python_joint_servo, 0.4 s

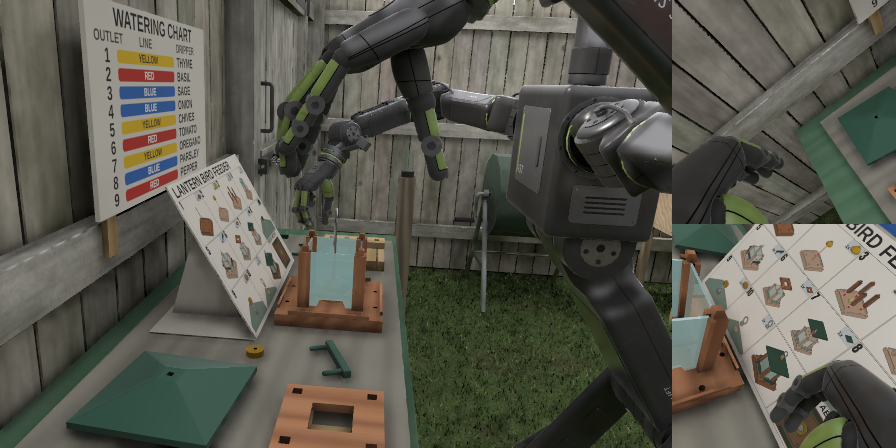R joints 101 56 -115 99 102 -37 2, 507 -201 960, -12 11 -99, 79 61 -3, 28, tips 15 26 125, 24 68 125, 6 69 125, -10 41 66, -21 39 60. L joints 49 90 -10 90 90 -92 0, 389 544 1210, 0 0 -100, -100 0 0, 96, tips 15 12 123, 21 -106 124, 4 -106 125, -13 -107 122, -28 -104 102. Torso joints 450. Base. Camera 382 971 1271, 7 -96 -26, -100 -8 4
right.servo_j([1.758, 0.974, -2.003, 1.735, 1.776, -0.652, 0.036])
right.gripper.move(0.028)
right.move_thumb(0.015, 0.026, 0.125)
right.move_index(0.024, 0.068, 0.125)
right.move_middle(0.006, 0.069, 0.125)
right.move_ring(-0.010, 0.041, 0.066)
right.move_little(-0.021, 0.039, 0.060)
left.servo_j([0.863, 1.570, -0.178, 1.566, 1.570, -1.610, -0.004])
left.gripper.move(0.096)
left.move_thumb(0.015, 0.012, 0.123)
left.move_index(0.021, -0.106, 0.124)
left.move_middle(0.004, -0.106, 0.125)
left.move_ring(-0.013, -0.107, 0.122)
left.move_little(-0.028, -0.104, 0.102)
torso.move(0.450)
base.move(0.000, 0.000, 0.000)

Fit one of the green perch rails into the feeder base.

right.servo_j([1.777, 1.020, -2.111, 1.779, 1.348, -0.596, 0.573])
left.servo_j([0.863, 1.569, -0.178, 1.565, 1.569, -1.611, -0.004])
